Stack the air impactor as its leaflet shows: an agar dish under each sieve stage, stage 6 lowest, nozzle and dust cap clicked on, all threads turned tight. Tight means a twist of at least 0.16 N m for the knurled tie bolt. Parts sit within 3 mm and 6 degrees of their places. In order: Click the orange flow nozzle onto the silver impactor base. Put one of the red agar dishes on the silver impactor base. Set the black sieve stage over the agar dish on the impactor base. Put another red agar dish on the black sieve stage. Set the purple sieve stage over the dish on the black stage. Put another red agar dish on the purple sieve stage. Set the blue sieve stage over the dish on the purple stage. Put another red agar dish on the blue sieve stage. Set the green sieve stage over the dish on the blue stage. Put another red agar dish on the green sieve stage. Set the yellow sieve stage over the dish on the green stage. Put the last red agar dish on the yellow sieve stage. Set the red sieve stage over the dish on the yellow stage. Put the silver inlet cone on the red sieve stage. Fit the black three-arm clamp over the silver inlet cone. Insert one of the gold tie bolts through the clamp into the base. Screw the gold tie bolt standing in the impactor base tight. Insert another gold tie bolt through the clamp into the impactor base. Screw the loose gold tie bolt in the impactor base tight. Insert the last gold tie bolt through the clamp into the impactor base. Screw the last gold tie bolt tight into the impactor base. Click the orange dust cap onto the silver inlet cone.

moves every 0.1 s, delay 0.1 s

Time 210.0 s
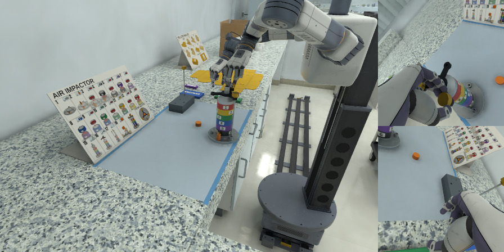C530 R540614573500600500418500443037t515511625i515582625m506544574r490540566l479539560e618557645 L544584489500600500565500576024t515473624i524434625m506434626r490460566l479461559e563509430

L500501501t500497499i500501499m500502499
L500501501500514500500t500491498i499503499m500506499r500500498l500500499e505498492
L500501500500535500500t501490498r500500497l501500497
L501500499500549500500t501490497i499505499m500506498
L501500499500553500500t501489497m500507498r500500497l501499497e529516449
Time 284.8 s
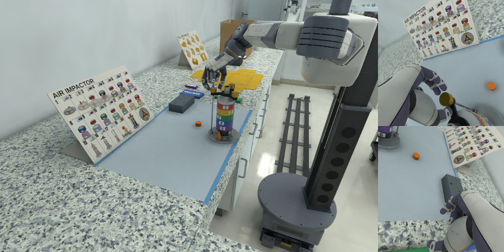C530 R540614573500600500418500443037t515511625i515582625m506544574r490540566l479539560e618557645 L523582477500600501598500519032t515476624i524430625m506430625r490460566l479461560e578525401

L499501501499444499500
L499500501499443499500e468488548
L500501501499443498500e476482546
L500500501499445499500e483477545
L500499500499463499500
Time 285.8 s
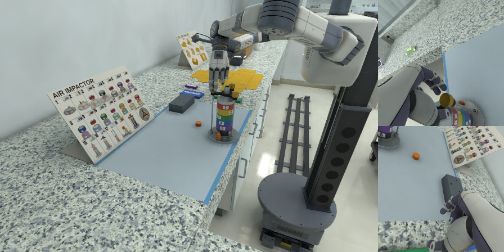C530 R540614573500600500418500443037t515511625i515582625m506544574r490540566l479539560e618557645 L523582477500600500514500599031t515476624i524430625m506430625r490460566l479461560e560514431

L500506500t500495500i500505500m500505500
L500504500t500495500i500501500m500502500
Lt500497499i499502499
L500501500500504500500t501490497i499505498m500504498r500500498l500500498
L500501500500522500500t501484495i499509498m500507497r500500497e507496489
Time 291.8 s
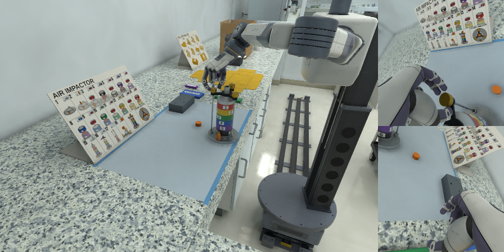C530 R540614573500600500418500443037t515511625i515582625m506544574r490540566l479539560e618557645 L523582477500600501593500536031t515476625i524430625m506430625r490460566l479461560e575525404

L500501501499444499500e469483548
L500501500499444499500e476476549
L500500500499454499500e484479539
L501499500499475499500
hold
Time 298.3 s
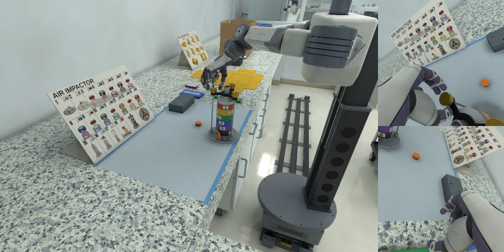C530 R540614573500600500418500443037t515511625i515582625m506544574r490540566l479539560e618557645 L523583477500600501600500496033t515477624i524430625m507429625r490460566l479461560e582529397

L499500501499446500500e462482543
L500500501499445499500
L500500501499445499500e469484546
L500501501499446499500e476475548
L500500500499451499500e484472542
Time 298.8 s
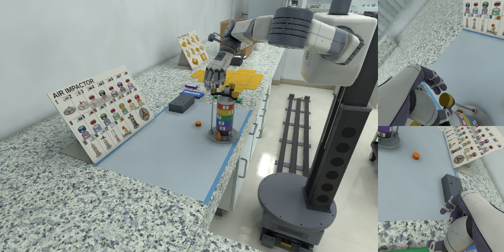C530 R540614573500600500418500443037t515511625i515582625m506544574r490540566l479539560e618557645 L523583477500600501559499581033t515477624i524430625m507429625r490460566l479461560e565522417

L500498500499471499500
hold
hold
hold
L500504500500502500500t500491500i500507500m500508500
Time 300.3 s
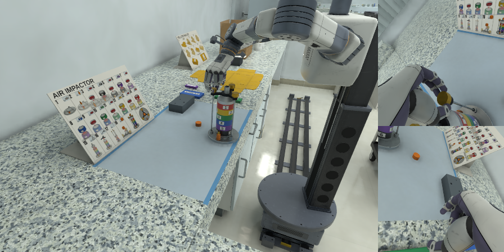C530 R540614573500600499418500443037t515511625i515582625m506544574r490540566l479539560e619557645 L523585477500600500579500562021t516470624i523434625m506435625r490460561l480461555e566516418

L500501500501552500500
L500501499501552500500i499509498r500499497l500499498e535521461
L500501500501551500500
L500501500501548500500
L500501500501543500500t500481494r499499499l500499499
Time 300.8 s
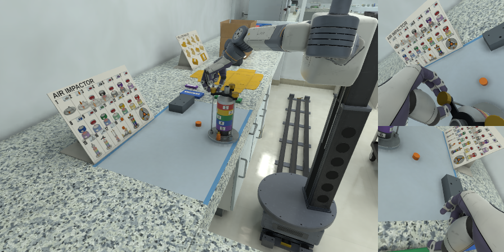C530 R540614573500600500418500443037t515511625i515582625m506544574r490540566l479539560e619557645 L523585477500600499596499473021t515470624i523434625m506435625r491459557l479460552e582524398

L500501500501540500500
L500501500501540500500
L500501500501540500500t501481494r500498499l500499499
L499501500500540500500
L499501500500542500500
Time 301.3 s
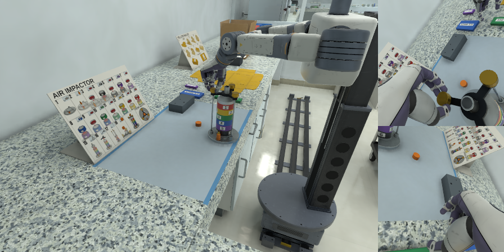C530 R540614573500600500418500443037t515511625i515582625m506544574r490540566l479539560e619557645 L523585477500600500554500416021t515470624i524435625m506435625r490457556l478459551e587530393

L500501500500543499500
L500501500500547499500e474497520
L500501501500552499500
L500501501500554500500
L500501501500551500500
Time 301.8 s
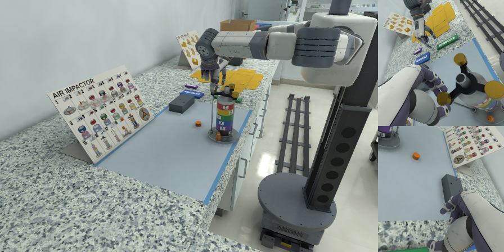C530 R540614573500600500418500443037t515511625i515582625m506544574r490540566l479539560e618557645 L523585477500600500472500404021t515470624i524435625m506435625r490457556l478458550e576530401

L500501501500543499500e471499532
L500501501499535499500
L500501501499531500500
L501501500499530500500e484498523
L501501500499529500500
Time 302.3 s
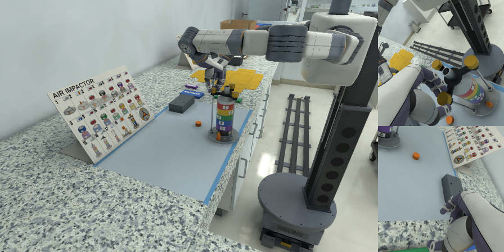C530 R540614573500600500418500443037t515511625i515582625m506544574r490540566l479539560e618557645 L522585477500600501417500445020t516470624i524435625m506436625r490457556l478458550e564531416

L501500500499529500500
L500500500499529500500
L500500500498527500500t495481493m500506497e490497519
L501500500498517500500
hold
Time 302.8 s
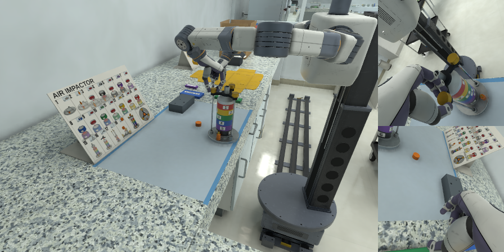C530 R540614574500600500418500443037t515511625i515582625m506544574r490540566l479539560e618557645 L522585477500600500400500490019t520469624i523435625m505437624r490457556l478458550e558530426

Lt492482494i499509497m501506498
L501500499500501500500
hold
Lt491482494
Lt494487496i499506498m500504498
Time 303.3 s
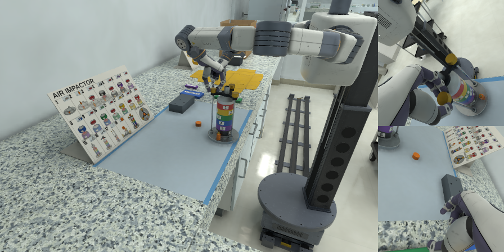C530 R540614573500600500418500443037t515511625i515582625m506544574r490540566l479539560e618557645 L523585477500600500400500493019t519470624i523435625m506437624r490457556l478458550e557530427

L500499499500498500500t498496499i500502500m500501500
L500497500500495500500t501501500i500499500m500499500
L501494500500491500500t501503500i500497500m500497500
L501493499500486500500t501503500i500496500m500497500
L500495499500476500500i500497500e509498485
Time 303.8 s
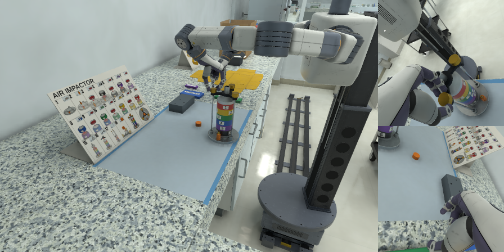C530 R540614573500600500418500443037t515511625i515582625m506544574r490540566l479539560e618557645 L523584477500600500401500483025t519473624i523433625m505434624r490457556l478458550e558530426

L500499500500467500500t499502500i500499500m500498500r500501502l500501501e513498479
L500500500500463500500t497503500m501498500r500502504l500501503
L500500499500465500500r500503505l501502506
L500500499501479500500t497502500r500501506l500500504
L500500500501493500500i500499500m500499500l500500502
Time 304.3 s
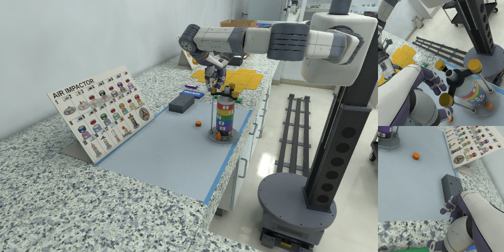C530 R540614573500600500418500443037t515511625i515582625m506544574r490540566l479539560e618557645 L523583477500600499427500432031t517476624i524431625m506431625r490459560l478460555e564530415

Lr500499503l500500502
Lt499500500r500500502
Lr500500502
Lt499499500r500501502l501501503
L500502499500501500500t500489500i500510500m500510500
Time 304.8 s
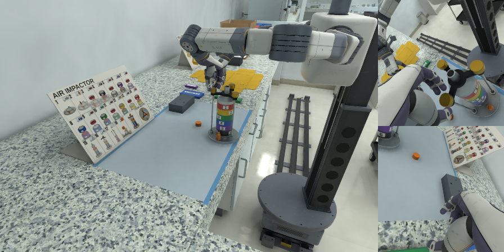C530 R540614573500600500418500443037t515511625i515582625m506544574r490540566l479539560e619557645 L523583477500600500428500431032t515477624i524430625m506430625r490459565l478460558e565530414

L500505500500503500500
L500506500500503500500t500498500i500502500m500501500
L500506500t501492497i499500499m500501498r500500499l500500499
Lt502481493i499505498m500506497r500500497l500500497
Lt503473489i498511496m499511495l501500497
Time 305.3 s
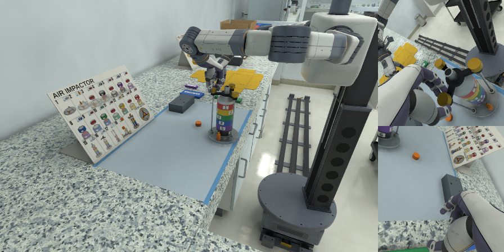C530 R540614573500600500418500443037t515511625i515582625m506544574r490540566l479539560e618557645 L523585477500600500426500433022t515471624i523435625m506434624r490460566l479461559e565531414

L500501500500504500500t502475491r500500497
L501502500500510500500t502475491i498512496m500513495r500500497l501499497e494498508
L500502501500518500500m500512496r500500497
L500502500499526500500r500500497l500500498
L501502500499532500500r500500497l500500498e486498523
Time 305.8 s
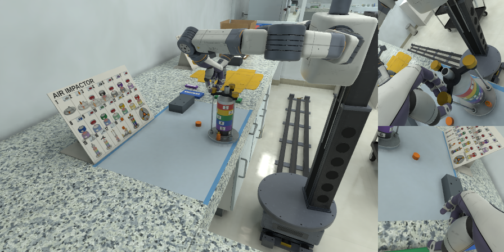C530 R540614573500600500418500443037t515511625i515582625m506544574r490540566l479539560e618557645 L522585477500600501415500448019t518470624i523435625m505436624r490460561l479460555e563530417

L501503499500534500500t497475490m501510496l500500498
L501502499500526499500t494474490i499513496m501508497r500499498l500499498
L500502499500513499500t492475490
hold
Lt490476491m500510496r499499499l500499499
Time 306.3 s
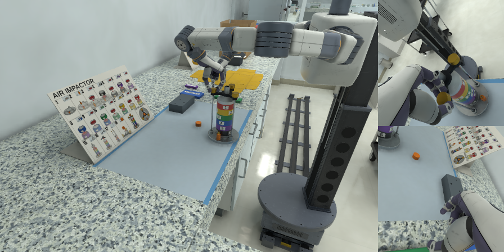C530 R540614573500600500418500443037t515511625i515582625m506544574r490540566l479539560e618557645 L523585477500600501401500485017t522468623i523435624m505436624r491459558l479460552e558530426

Lt493477492i499511497
L500500500499500500500t495489497i500505499m501505499
L500498500500498500500t500501500i500499500m501500500r501501501l500501501
L500496500500494500500t500502500i500498500m500498500
L500493500500489500500t500504500i499496500m500496500
L500493500500481500500e508495488
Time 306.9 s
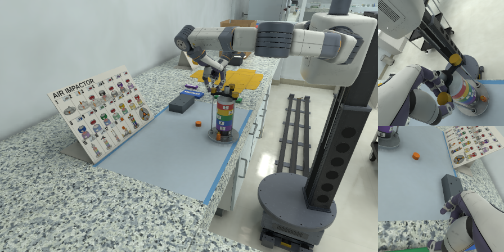C530 R540614573500600500418500443037t515511625i515582625m506544574r490540566l479539560e618557645 L523584477500600500402500479022t523471624i523433625m505434625r491460558l478460552e558530425

L501497499500471500500e512498480
L501500499500464500500t497503500i501500500m500499500r499500503l500500502
L500500499500462500500t495503500i501500500m501499500r499500504l500500503e519502472
L500500500501471500500t494503500i501499500m501498500r500501503l500501502
Lr500500502l500500502
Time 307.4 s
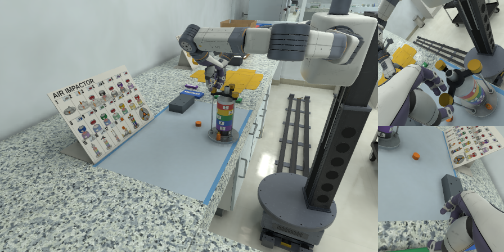C530 R540614573500600500418500443037t515511625i515582625m506544574r490540566l479539560e619557645 L523583477501600500429500430029t519475624i523431625m506431625r490460561l478460555e565530415

Lt497501500r500500502
L499500501500500500500r500500502l500500502
Lr500500502
Lr500500503l501501503
L501502499500501501500t500490500i500510500m500511500
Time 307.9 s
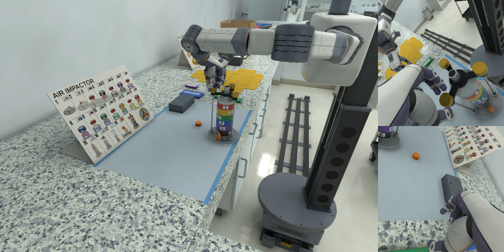C530 R540614574500600500418500443037t515511625i515582625m506544574r490540566l479539560e619557645 L523583477501600500433501426031t515476624i524430625m506430625r490460564l478460557e566530412

L500505500500503501500
L499506500500503500500t500497500i500501500m500501500
L499506500t501489496i499502498m500503497r500499498l500500499
L499505499t502478492i498507497m499507495r500500497l500500497
Lt502475490i498511496m499511495l501500497
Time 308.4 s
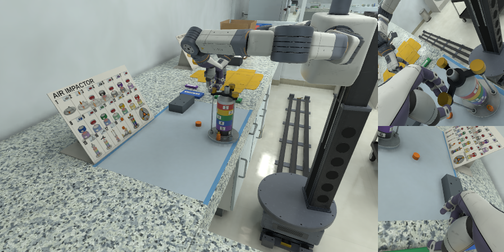C530 R540614573500600500418500443037t515511625i515582625m506544574r490540566l479539560e618557645 L523585477500600500431500428021t515471624i524435625m506435624r490460565l479461559e566531413

L500502500500504500500t502477492r500500497
L500503500500510500500t503477492i498512497m500512496r500500497l501499498
L500503501500518500500r500500497l500500498e490497514
L500503500499527500500t502476491r500500497l500500498
L500503500499532500500t500476491i499512496m500510496r500500497l500500498
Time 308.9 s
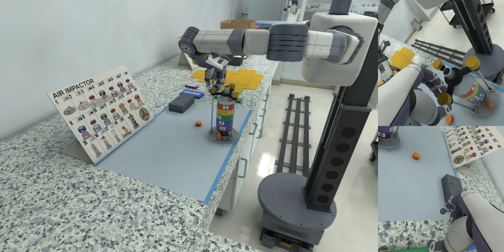C530 R540614573500600500418500443037t515511625i515582625m506544574r490540566l479539560e618557645 L522585477500600501419500442019t518470623i523435625m505437624r491460561l479461555e564530416

L500503499499534500500
L501503498500526499500t493476491i499514496m501508497r499499498l500499498e491498517
L501503497500513499500
Lt489477491m501506497
L501503497t488477491m501507497r500499499l500499499
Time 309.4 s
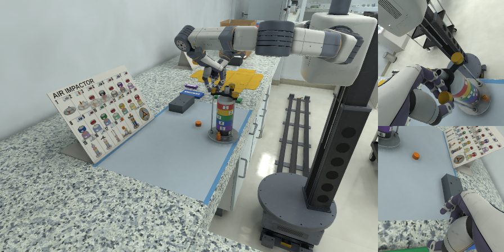C530 R540614574500600499418500443037t515511625i515582625m506544574r490540566l479539560e618557645 L522585478500600501402500478018t524469623i524434625m505438624r490459557l479460552e559529425

hold
Rt500499500i501502500m500500501
Rt500494500i502508501m499501513 Lt487477491r500499499
Rt500485500i505514501m499512534
Rt501480499i505516500m499542546 L501503497499502500500
Rt501483498i506514498m501555535 Lt486477490r500499499l500499500
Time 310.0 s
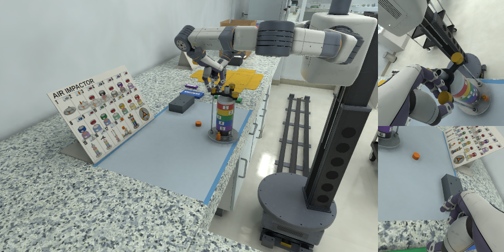C530 R540614574500600499418500443048t514505625i517591626m505545590r490540566l479539560e618557645 L522585478500600501403500478018t522469623i524434625m505438624r490458556l478459551e559529425

Ri505509498m501548515
Rm501526502 Lt485477490m501507497
hold
hold
hold
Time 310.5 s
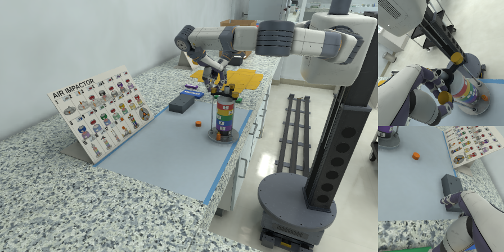C530 R540614574500600499418500443096t515488623i524606624m506605625r490540566l479539560e618557645 L522585478500600501402500478018t521469623i524434625m505438624r490457556l478458551e559529425

hold
R500499499t500506501i500497501m500497500 Lt488480492i499512496m501506498
Rt500517501i500488501m500488500 L501502497t494492498i500505499m501502499
R500498499t499516501m500488500 L501501497t500501500i500499500m500499500
Rt499513500i500489500m500488500 L501500498t500503500i500497500m500497500
R499500497t500514500i500489500m500488500 L500494498t500504500i499495500m500496500
R498502494t500514500i500488500m500488500 L500488499500500500500t498509500i500492500m500491500r500501504l501502502
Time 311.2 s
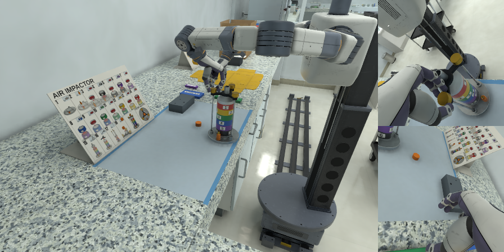C530 R540614573500600500418500443070t515506624i524592625m506591625r490540566l479539560e618557645 L523585477500600500402500479024t521472624i524432625m505435624r490457556l478458551e559529425

R496503491500499500500t500508500i500489500m500488500 L500486500500495500500t496508501i500495500m501490501l500501503
R495503489t500504500i500490500m500493500 L500487500500490500500t495506501m501493501r500502507l501502505
R495502486500499500500t500502500i500495500m500495500 L500487500500486500500m501498501r500501504l500501503
R494502485t500499500i500499500m500499500 L500486500500483500500
R493502482500499500500t500505499i499498499m500496499r500500499l500500499 L500484500500482500500t499500500r500500502l500500502
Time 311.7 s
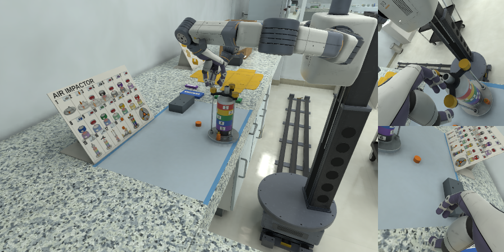C530 R538615568500600500418500442044t515518624i524576626m506577625r490540566l479539560e614558642 L523578477500600500407500464040t516481625i524426625m506425625r490459562l478460556e560528423

R492503480t500501500i500498500m500499500r500500501 L500482500500481500500e510491488
R491503478500499500500t500505500i500496500m500497500r500500499l500500499 L500482500500481500500r500500502
R491503477t500501500i500499500m500499500r500500501l500499500 L500481499500482500500r500500502l500500502
R491503476500499500500t500499500l500500501 L500480500500482500500
R490503476i500501500 L500479500501481500500
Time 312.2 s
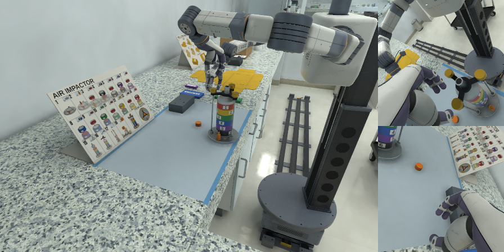C530 R533616557501600500419500441037t515521624i524574625m506574625r490540566l479539559e606560635 L522568477500600500424500435040t515481624i524426625m506426625r490459565l478460558e565524417

R490503475500499501500i500501500m500501500e483501482 L500480500501481500500
R490503475 L500480499500482500500l501501501
R490503475500499500500 L500480500500482500500e511491490
R490504476 L500480500500482500500e512490490
R490504476500499500500 L500480500500482500500
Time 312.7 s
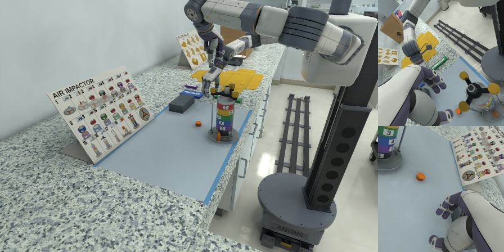C530 R527618544501600500420500440040t515519624i524575625m506575625r490540567l479539560e597561625 L522557477500600500451500413040t515481624i524426625m506426625r490459566l479461560e570521411

R491504476 L500480500500482500500
R490504475500499501500 L500479500500481500500
R490504475 L500480500500481500500
R490504475500499500500 L500480500500482500500
R490504476500499500500 L500480500500482501500e512492493
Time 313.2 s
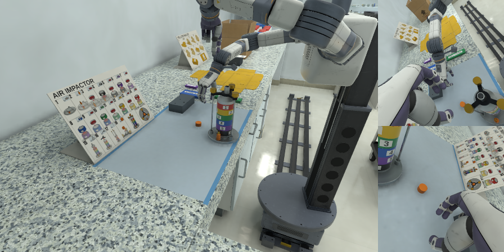C530 R522620531500600500421500438040t515519624i524575625m506575625r490540567l479539560e590564614 L522546477500600500483500402040t515481624i524426625m506426625r490460566l479461560e576518406

R490505476 L500480500500482501500e513491493
R491505476500499501500 L500480500500482500500e511492494
R491505475 L500480500500481500500e509493495
R490505476500499500500 L500481500500482500500e509493496
R490506477 L500483500500482500500e510493496
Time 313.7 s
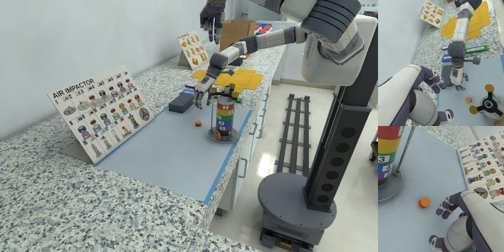C530 R516623518500600500422500437040t515519624i524575625m506575625r490540567l479539560e584565601 L523536477500600500516500401040t515481624i524426625m506426625r490460566l479461560e581513403

R491506477 L500484500500482500500e509492497
R492507479500499501500 L500486500500482500500e509493497
R492507481 L500486500500482500500e508493498
R493507483500499500500 L500488500500481500500e508493498
R494506485 L500489500500481501500e508491499
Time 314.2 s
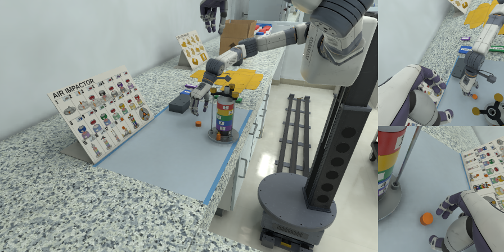C530 R511627507500600500423500436040t515519624i524575625m506575625r490540567l479539560e581567588 L523528477500600500548500412040t515481624i524426625m506426625r490460566l479461560e585509401

R495506488 L500491500500482501500
R496506491500499501500 L500492500500482500500
R498507494 L500493500500485500500
R499507497 L500495500500489500500
R499504499
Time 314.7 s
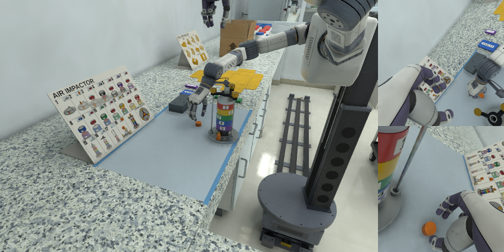C530 R509630502500600500424500435040t515519624i524575625m506575625r490540567l479539560e580569580 L522523477500600500572500431040t515481624i524426625m506426625r490460566l479461560e589505401

hold
R500500499 L500500500
hold
R500501500
R500507500
R501513500
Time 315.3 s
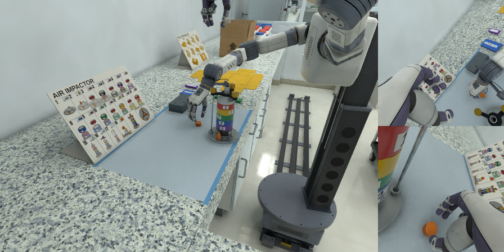C530 R509631502500600500424500435040t515519624i524575625m506575625r490540567l479539560e580569579 L523523477500600500574500433040t515481624i524426625m506426625r490460566l479461560e589505401

R501515500
R500513500
R500510500
R500506500
hold
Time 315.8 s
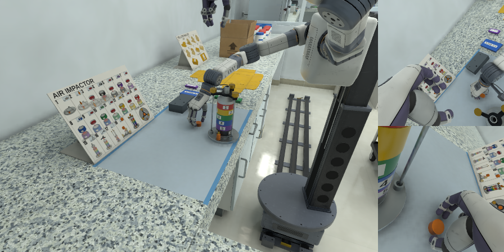C530 R509637502500600500424500435040t515519624i524575625m506575625r490540567l479539560e581573578 L523523477500600500574500433040t515481624i524426625m506426625r490460566l479461560e589505401

hold
R500501500
hold
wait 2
Rt500511500i500489500m500489500
hold
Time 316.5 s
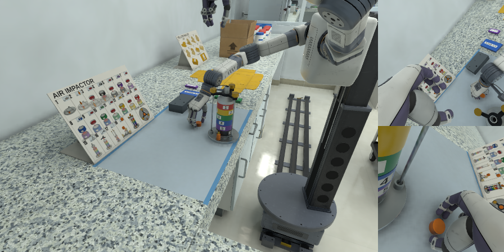C530 R509638502500600500424500435040t515519624i524575625m506575625r490540567l479539560e582573577 L523523477500600500574500433040t515481624i524426625m506426625r490460566l479461560e589505401

Rt500510500i500489500m500489500
Rt500503499i500499499m500499499r500500499l500500499
Rt501511497i499498499m500497498r500500497l500500497
Rt502519494i499495497m500494496l501500497
R500495501i499493498m500492497r500500497
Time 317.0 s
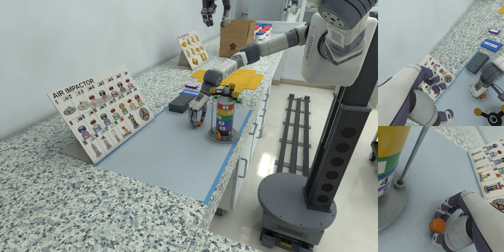C530 R509638502500600500424500435024t515528624i524566625m506567625r490540565l478539559e582573577 L523523477500600500574500433040t515481624i524426625m506426625r490460566l479461560e589505401

R500487501t502517495i499490498m500490497r500500497l501501498e496490504
R501476500500499500500r500500497l501500498
R503467500500498500500t501517495r500500497l500500498
R507459500500497500500r500500497l500500498
R512453501500497500500
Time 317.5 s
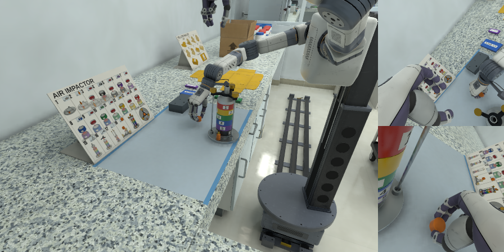C530 R510629502500600500425500434022t515529624i524565625m506566625r490540561l479540555e580568581 L523523477500600500574500433040t515481624i524426625m506426625r490460566l479461560e589505401

R517449500500497499500r500501497l500501498e496474518
R520450499500497499500e496473515
R523451495500496499500e497475511
R526454492500496499500t502517495r500501499l500501498e498474509
R528456488500497500500e498476504
